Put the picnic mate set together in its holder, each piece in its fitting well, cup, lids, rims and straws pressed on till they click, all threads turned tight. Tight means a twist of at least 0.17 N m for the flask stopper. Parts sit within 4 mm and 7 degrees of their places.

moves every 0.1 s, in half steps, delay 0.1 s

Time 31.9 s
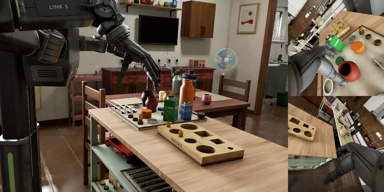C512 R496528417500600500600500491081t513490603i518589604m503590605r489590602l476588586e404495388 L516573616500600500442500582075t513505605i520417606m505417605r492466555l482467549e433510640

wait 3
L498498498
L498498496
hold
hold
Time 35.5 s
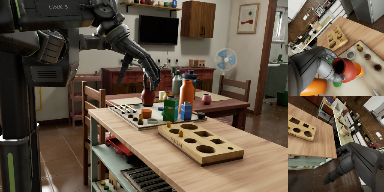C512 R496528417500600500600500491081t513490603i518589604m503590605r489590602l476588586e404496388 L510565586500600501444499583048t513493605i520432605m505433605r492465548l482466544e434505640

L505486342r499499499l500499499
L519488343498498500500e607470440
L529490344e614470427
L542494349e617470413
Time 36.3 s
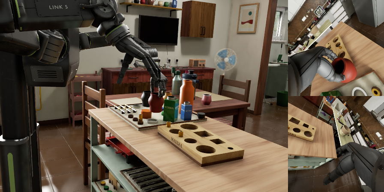C512 R496528417500600500600500491081t513490603i518589604m503590605r489590602l476588586e404495388 L519563540499600501443499582048t513493605i520432605m505433605r491465547l482465543e464497620

L590508375
L591520387e575530372
L586536403
L564550431
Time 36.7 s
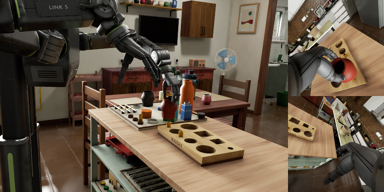C512 R496528417500600500600500491081t513490603i518589604m503590605r489590602l476588586e404495388 L533564521499600500443499582048t513493605i520432605m505433605r491465547l482465543e478500602

L539558461
L517548485
L506534498
hold
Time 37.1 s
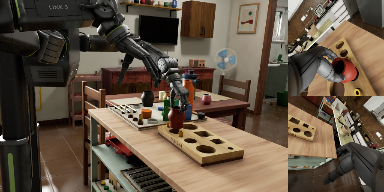C512 R496528417500600500600500491081t513490603i518589604m503590605r489590602l476588586e404495388 L539572514499600500443500582048t513493605i520432605m505433605r491465547l482465543e483506590

L500508502
hold
hold
hold
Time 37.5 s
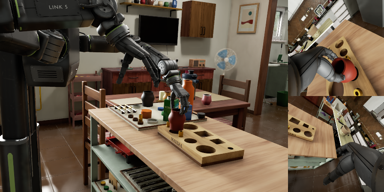C512 R496528416500600500600500491081t513490603i518589604m503590605r489590602l476588586e404495388 L540574514500600500443500582048t513493605i520432605m505433605r491465547l482465543e483508590

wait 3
L498498504
hold
L496496504
L496496504
hold
hold
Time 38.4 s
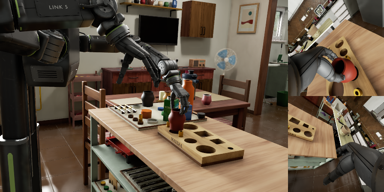C512 R496528417500600500600500491081t513490603i518589604m503590605r489590602l476588586e404495388 L540574514500600500443500582048t513493605i520432605m505433605r491465547l482465543e483508590

hold
L498500502
L498504500500500502500
L498508500500500504500
L498510500
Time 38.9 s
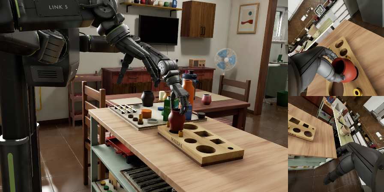C512 R496528417500600500600500491081t513490603i518589604m503590605r489590602l476588586e404495388 L540575514499600500443500582048t513493605i520432605m505433605r491465547l482465543e483508590

L498510500
L498508500
L498508502
L498508502
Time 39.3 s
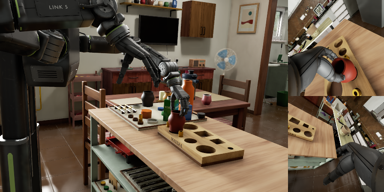C512 R496528417500600500600500491081t513490603i518589604m503590605r489590602l476588586e404495388 L540576514498600500443499582048t513493605i520432605m505433605r491465547l482465543e483510589

L498510502
L498510502
L498512502
L498514502
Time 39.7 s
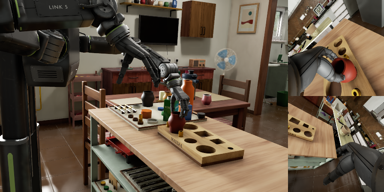C512 R496528417500600500600500491081t513490603i518589604m503590605r489590602l476588586e404495388 L540578514498600500443499582048t513493605i520432605m505433605r491465547l482465543e483511589

L498514502
L498514502
L498514502
L498514502
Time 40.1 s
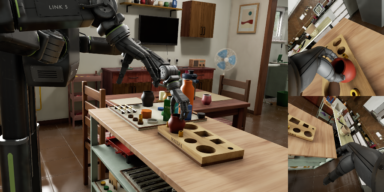C512 R496528417500600500600500491081t513490603i518589604m503590605r489590602l476588586e404495388 L540581514498600500443499582048t513493605i520432605m505433605r491465547l482465543e483513588

L498514502
L496512502
L496512502e503502492
hold
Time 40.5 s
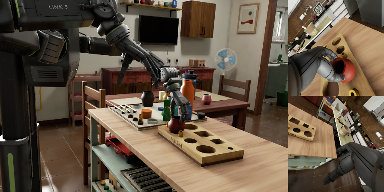C512 R496528417500600500600500491081t513490603i518589604m503590605r489590602l476588586e404495388 L540583514498600500443499582048t513493605i520432605m505433605r491465547l482465543e483514588

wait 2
Li500511499m499509499r500499499
hold
L498498502
hold
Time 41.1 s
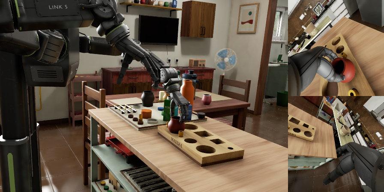C512 R496528417500600500600500491081t513490603i518589604m503590605r489590602l476588586e404495388 L540583514498600500443499582048t512492604i521432606m505432605r491464547l482465543e484513587

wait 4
Lt501485499i499508499m500507499
L498500502500502500500t500496500i500502500m500502500
Lt500501500i500499500m500499500
Lt500501500i500498500m500498500
L498500504500502500500t500501500i500498500m500498500
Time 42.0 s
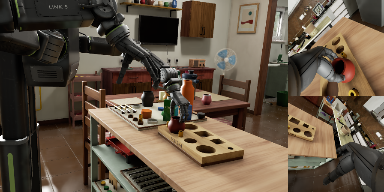C512 R496528417500600500600500491081t513490603i518589604m503590605r489590602l476588586e404495388 L540583514498600500443499582050t512494605i521431606m505432606r491464547l482465543e484513587

L498496502t500502500i500498500m500497500
L498480502t500506500i500494500m500493500r500500501l500500501
L496462506t500510500i499489500m500488500r500501503
L488444521500492500500t500514499i499485500m500485500r500503504l500501504
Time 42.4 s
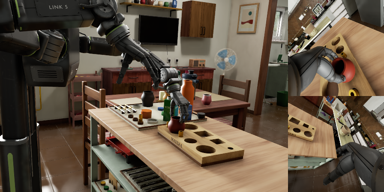C512 R496528417500600500600500491081t513490603i518589604m503590605r489590602l476588586e404495388 L540583514498600500444499583056t513496605i521428606m505428606r491464547l482465543e483513588

L477436540500484500500i499487499m500486500r500502505l500501503
L467446566500470498500r500501503
L455464587500462498500l501501503e466434576
L448484600500454500500r500500502e457444583
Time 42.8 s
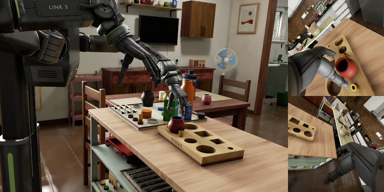C512 R496528417500600500600500491081t513490603i518589604m503590605r489590602l476588586e404495388 L537574520499600500436499577080t512510603i520412605m505411606r491466552l481466547e480504597

L443496604498452500500
L443502606498450500500l500500502
L443506606500450500500r500500502
L445510608500450500500
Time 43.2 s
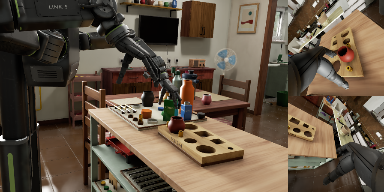C512 R496528417500600501600500491081t513490603i518589604m503590605r489590602l476588586e404495388 L530573533499600499421500562080t512510603i520412605m505410606r491466554l482467549e475500607

L445514608502450500500
L445522608502450500500e436522575
L445532606502452500500e436526567
L450552594502458500500e448536552
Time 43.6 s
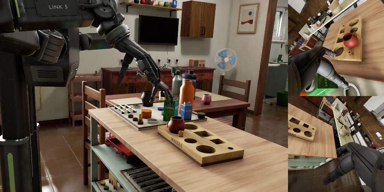C512 R496528417500600501600500491081t513490603i518589604m503590605r489590602l476588586e404495388 L522575549500600499408500539080t512510603i520412605m505410606r491466555l482467550e465502620

L460572577500464500500e461544539
L472578552
L484576529500486500500
L491556513
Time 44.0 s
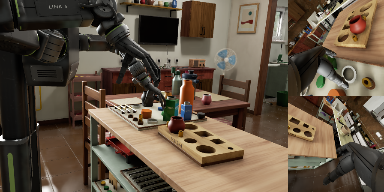C512 R496528417500600500600500491081t513490603i518589604m503590605r489590602l476588586e404495388 L516585563500600499402500519080t512510603i520412605m505410606r491466555l482467550e458510627

L496534504
L498516502
hold
L498502502
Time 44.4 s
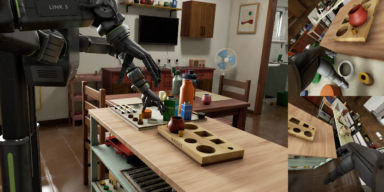C512 R496528417500600500600500491081t513490603i518589604m503590605r489590602l476588586e404495388 L515591564500600499401500517080t512510603i520412605m505410606r491466555l482467550e458513627

hold
hold
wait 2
L498518500t500498501i500503501m500503500
L498538500502500498500t500496501i500505500m500505499
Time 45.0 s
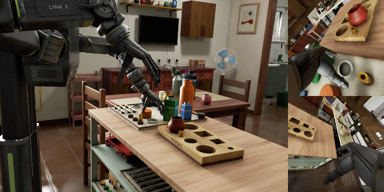C512 R496528417500600500600500491081t513490603i518589604m503590605r489590602l476588586e404495388 L515592564500600500401500517080t512510603i520413605m505411606r491466555l482467550e458513627

L498552500t500495501i500505500
L498556500t500495501i500503500m501504500
L498546500i500499498m501505500
L498532500i500497498m500506500
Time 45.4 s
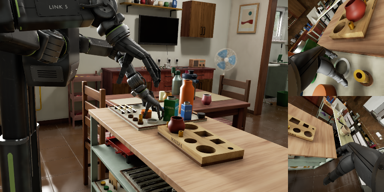C512 R496528417500600500600500491081t513490603i518589604m503590605r489590602l476588586e404495388 L515600564500600501401500517074t512505605i520420607m505417605r491466555l482467550e460518625

L498518500m500505500
L496508502500502500500i500502499m500505500
Li500505500m500505500
L498500502t500505499i500506500m500505500
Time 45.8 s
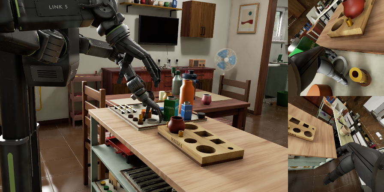C512 R496528417500600500600500491081t513490603i518589604m503590605r489590602l476588586e404495388 L515602564500600501402500517070t513503605i520419605m505422605r491466555l482467550e460520625

L498500502498502500500i500506500m500505500
Li500506500m500505500
L498498500500502500500i500506500m500505500
L498498500500502500500i500506500m500505500
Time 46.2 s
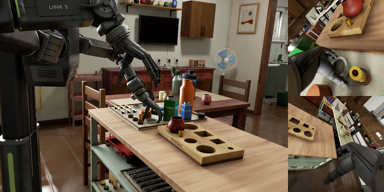C512 R496528417500600500600500491081t513490603i518589604m503590605r489590602l476588586e404495388 L515602564500600500402500518067t513508604i519428605m505429605r491466555l482467550e459520625

Li500505500m500505500
L498496502500502500500i500505500m500505500
L498478502i500505500m500505500e502480502
L498454502i500505500m500505500
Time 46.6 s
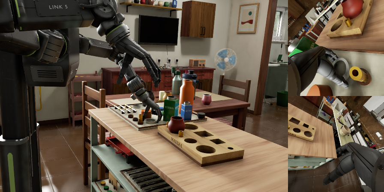C512 R496528417500600500600500491081t513490603i518589604m503590605r489590602l476588586e404495388 L515601564500600500402500519061t513509604i519434605m505435605r491466555l482467550e459519625

L498418500i500505500m500505500
L500390496i500505500m500505500
L510374477498500502500i500504500m500505500e502426500
L524376452498500504500i500504500m500505500e524426480
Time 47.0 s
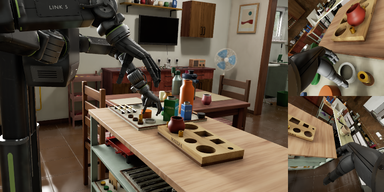C512 R496528417500600500600500491081t513490603i518589604m503590605r489590602l476588586e404495388 L516588563500600500402500519056t513509604i519440605m505441605r491466555l482467550e458511627

L541396419498500506500i500504500m500505500e554436448
L555422392497498508500i500504500m500505500e577454420
L564444373495498510500i500504500m500505500e589464395
L569460363495498510500i500504500m500505500
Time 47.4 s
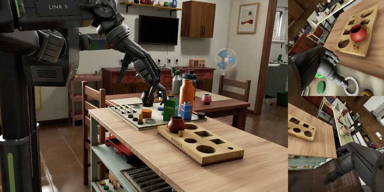C512 R496528417500600500600500491081t513490603i518589604m503590605r489590602l476588586e404495388 L523574549496600499402497519050t513509604i519444605m505447605r491466555l482467550e468502617

L571470361493498509500i500504500m500505500
L569478361493498509500i500505500m500505500
L567488365493498509500i500505500m500505500
L562500375493498507500i500505500m500505500e552520372
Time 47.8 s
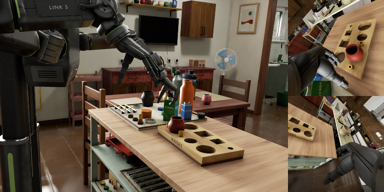C512 R496528417500600500600500491081t513490603i518589604m503590605r489590602l476588586e404495388 L532570530491600496402492518045t513509604i519449605m505452605r491466555l482467550e477501603

L548522406496498506500i500505500m500505500
L531538440i500505500m500504500
L514540471i500505500
L505530490498500500500t500495501i500501499m500501499
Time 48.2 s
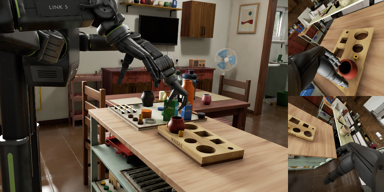C512 R496529416500600500600500491081t513490603i518589604m503590605r489590602l476588586e404495388 L540574515487599494402488517039t513509604i520455606m505458605r491466555l482467550e484506585

L500516498t500488502i499503498m500504498r500500499l501500499
Lt500493501i500502500m500501500r501500500l501500500
Lt500496500m500500501r500500501
Lt500499499m500498501r500500501
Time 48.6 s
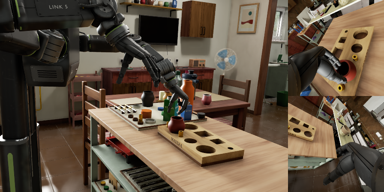C512 R496528417500600500600500491081t513490603i518589604m503590605r489590602l476588586e404495388 L540576515487599494402489518029t513500605i519457605m505460605r492466555l482467550e485507584

Lt500499499
Lt500497500
Lt500495500
Lt500494500
Lt500494500
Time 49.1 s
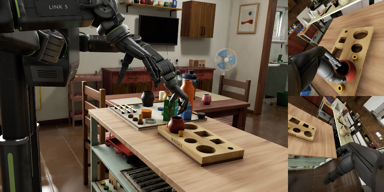C512 R496528417500600500600500491081t513490603i518589604m503590605r489590602l476588586e404495388 L540576515487599493402489518024t513495605i520458605m505458605r492466556l483467550e485507584

Lt500492500
Lt500489500
Lt500489500
Lt500489500
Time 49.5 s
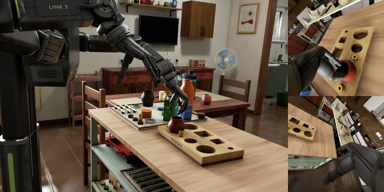C512 R496528417500600500600500491081t513490603i518589604m503590605r489590602l476588586e404495388 L540576515487599494402489518014t513485605i520458605m505458605r492466556l483467550e485507584

Lt500491500
Lt500491500
Li500492500m500490500
L498500502500502498500t500502500i501484500m500484500
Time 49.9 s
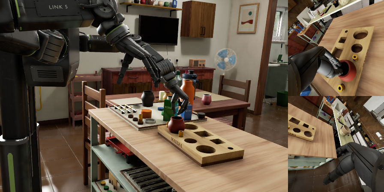C512 R496528417500600500600500491081t513490603i518589604m503590605r489590602l476588586e404495388 L540576515487599494402489518005t513475605i520458606m505457605r492466556l483467550e485507584

L498494502t500510500i501482501m500480500
L496478504t500516500i500481500m500481500
L491460511500504500500t500518500i500480500m500481500
L475462540500510498500t500519499i500479499m500482500
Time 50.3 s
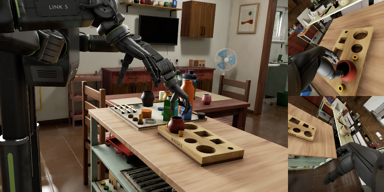C512 R496528417500600500600500491081t513490603i518589604m503590605r489590602l476588586e404495388 L540575515488599494402489518035t513485605i520438606m505436605r492466556l483467550e484507584

L456476573502518496500t500519499i500479499m500481500e473472580
L439498603503526492500t500515499i500487500m500486500e457478613
L428518621503530490500
L421532628503532490500i500497500
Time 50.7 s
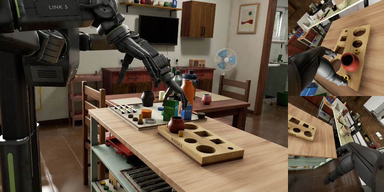C512 R496528417500600501600500491081t513490603i518589604m503590605r489590602l476588586e404495388 L535572525490599496404492527079t513507604i520415605m506415606r492466556l483467550e481503594

L419540630503532492500
L419546630503532492500m500499500
L421550628503532492500e409514611
L424554624503532490500
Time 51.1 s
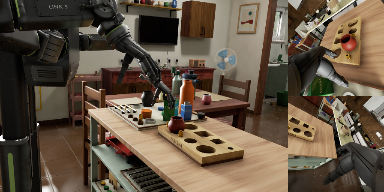C512 R496528417500600501600500491081t513490603i518589604m503590605r489590602l476588586e404495388 L522579547496600499410497544080t513508604i520414605m506413605r492466556l483467550e467505618

L431556611501528492500
L445562586500522494500
L461560557500514496500
L479548532
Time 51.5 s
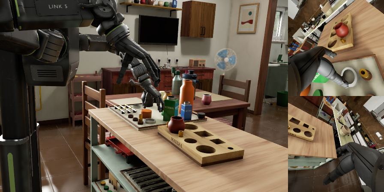C512 R496528417500600500600500491081t513490603i518589604m503590605r489590602l476588586e404495388 L514588562500600499417500556080t513508604i520414605m506413605r492466556l483467550e455509629

L489530515
L495514508500502500500
L496506502
hold
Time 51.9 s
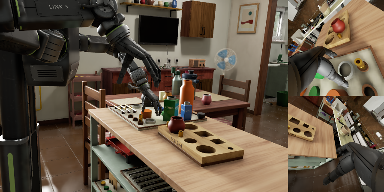C512 R496528417500600500600500491081t513490603i518589604m503590605r489590602l476588586e404495388 L513591564500600500418500557080t513508604i520414605m506413605r492466556l483467550e454511630

hold
hold
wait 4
L498518502t500495501i500501500m500503500
L498536502502500500500t500493501i500503500m500504500
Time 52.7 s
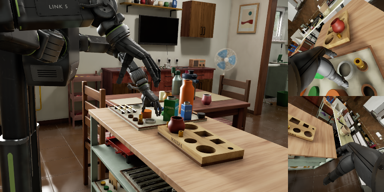C512 R496528417500600500600500491081t513490603i518589604m503590605r489590602l476588586e404495388 L513592564500600499418500557080t513508604i520415606m506413605r492466556l483467550e454511630

L498550502i500503500m500504500
L498554502t500496500i500500499m500504500
L496544502t500497500i500498499m500504500
L498532502t500497500i500497498m500505500
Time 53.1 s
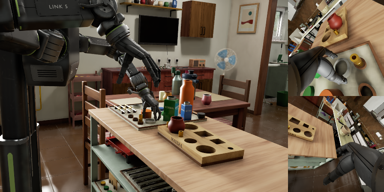C512 R496528417500600500600500491081t513490603i518589604m503590605r489590602l476588586e404495388 L513600564500600500418500557068t513501605i520421607m505418605r492466556l483467550e456516628

Lt500497500i500492498m500505500
Lt500497500m500505500
L498502500t499497500m500505500
L498500500500502500500t499497500m500505500
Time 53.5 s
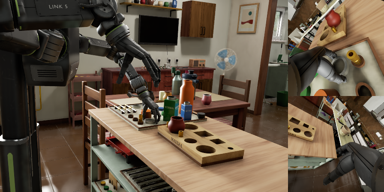C512 R496528417500600500600500491081t513490603i518589604m503590605r489590602l476588586e404495388 L512602564500600500418500557065t513497605i520414605m505424605r492466556l483467550e456517628

Lm500505500
Lt500501500m500501500
L498500502500502500500t501493500i500503501m500503499r500500499l500500499
L498496502t501486500i500507502m500506499r500500497l500500498
L498480502t501481499i500509502m500508499e502478502
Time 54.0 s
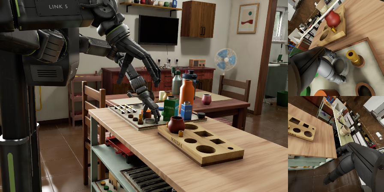C512 R496528417500600500600500491081t513490603i518589604m503590605r489590602l476588586e404495388 L512602564500600500419500558063t513496605i520414606m505426605r492466555l482467550e456517628

L498456500t500484499m500509499l501500498
L500422496t500485499i500505501m500512499r500500498l501500498
L505398488t500485498i500504500m500515498r500500498
L521396458500500504500r500500498l500500498
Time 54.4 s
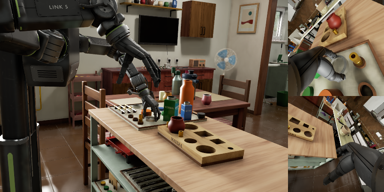C512 R496528417500600500600500491081t513490603i518589604m503590605r489590602l476588586e404495388 L513595564500600500419500558056t514492605i520422607m505425605r492467552l483467547e456511629

L540406427500500506500t499485498r500500498l500500498e554438452
L556424398499500508500e583444420
L568438381499500510500t499484499i500501500r500500498l500500498
L570446373499500510500
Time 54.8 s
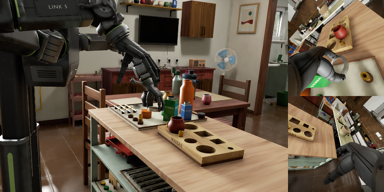C512 R496528417500600500600500491081t513490603i518589604m503590605r489590602l476588586e404495388 L517583555498600500419498558056t513493605i520423607m505425605r492467550l483467545e461504624

L573452371499498510500
L571456371499498510500r500499499l500499499
L571460371497498510500
L568468373497498508500e560506372
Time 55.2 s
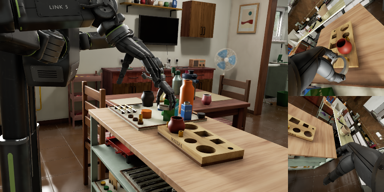C512 R496528417500600500600500491081t513490603i518589604m503590605r489590602l476588586e404495388 L530574534491600501419492558056t513493605i520423607m505425605r492466549l482467544e477499602

L566480383497498508500
L549504412r499499499l500499499
L531526444
L514532473
